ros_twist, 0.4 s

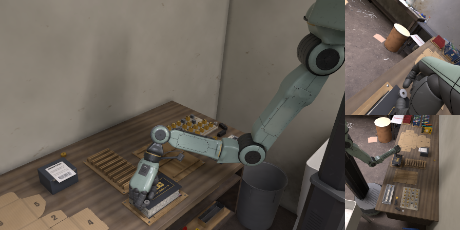R 315 496 53, 1 0 -100, -45 89 0, 15, tips 22 32 129, 23 80 130, 8 53 89, -13 49 80. Base. Camera -426 928 899, 71 -52 -48, -57 -82 3

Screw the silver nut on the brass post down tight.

twist: {linear: {x: -0.005, y: 0.002, z: 0.002}, angular: {x: 0.00, y: 0.00, z: 1.46}}
gripper: {position: 0.015}
thumb: {thumb_x: 0.000, thumb_y: 0.000, thumb_z: 0.000}
index: {index_x: 0.000, index_y: 0.000, index_z: 0.000}
middle: {middle_x: 0.000, middle_y: 0.000, middle_z: 0.000}
ring: {ring_x: 0.000, ring_y: 0.000, ring_z: 0.000}
cmd_vel: {linear: {x: 0.000, y: 0.000}, angular: {z: 0.000}}
